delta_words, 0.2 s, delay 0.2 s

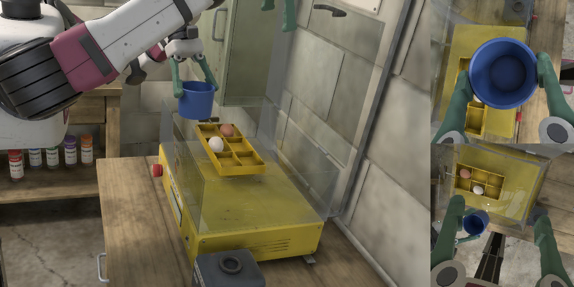R 152 154 905, 16 96 22, 31 16 -94, 100. L -5 359 958, 37 78 -50, -80 -1 -61, 90. Camera 737, 5 46 88, 99 -12 0

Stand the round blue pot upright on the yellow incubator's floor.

R left 1 tipaway 0 L right 91 down 32 near 32 cw 1 tipright 1 close 9
